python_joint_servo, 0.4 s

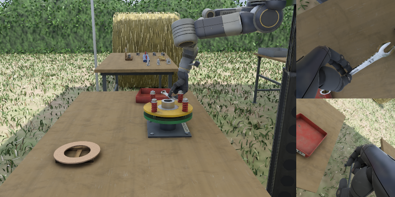R joints 92 101 -88 114 92 -51 15, 433 -338 272, 0 0 -100, 98 18 0, 18, tips 17 24 107, 17 70 108, 6 44 74, -10 40 66, -21 39 59. L joints 9 79 -111 89 61 -81 -56, 460 68 80, 68 49 -55, 46 31 83, 1, tips 16 -42 123, 24 -57 126, 4 -57 126, -10 -37 59, -21 -37 54. Torso joints 643. Base. Camera 225 1288 424, 27 -92 -28, -96 -28 -1
right.servo_j([1.604, 1.763, -1.543, 1.992, 1.600, -0.884, 0.263])
right.gripper.move(0.018)
right.move_thumb(0.017, 0.024, 0.107)
right.move_index(0.017, 0.070, 0.108)
right.move_middle(0.006, 0.044, 0.074)
right.move_ring(-0.010, 0.040, 0.066)
right.move_little(-0.021, 0.039, 0.059)
left.servo_j([0.156, 1.373, -1.932, 1.554, 1.070, -1.405, -0.982])
left.gripper.move(0.001)
left.move_thumb(0.016, -0.042, 0.123)
left.move_index(0.024, -0.057, 0.126)
left.move_middle(0.004, -0.057, 0.126)
left.move_ring(-0.010, -0.037, 0.059)
left.move_little(-0.021, -0.037, 0.054)
torso.move(0.643)
base.move(0.000, 0.000, 0.000)

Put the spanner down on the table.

right.servo_j([1.607, 1.762, -1.542, 1.991, 1.602, -0.884, 0.259])
right.move_middle(0.006, 0.044, 0.075)
right.move_little(-0.022, 0.039, 0.059)
left.servo_j([0.256, 1.273, -1.890, 1.437, 1.191, -1.262, -1.218])
left.gripper.move(0.000)
left.move_thumb(0.016, -0.052, 0.119)
left.move_index(0.023, -0.050, 0.123)
left.move_middle(0.004, -0.054, 0.125)
left.move_ring(-0.010, -0.037, 0.060)
left.move_little(-0.021, -0.037, 0.055)
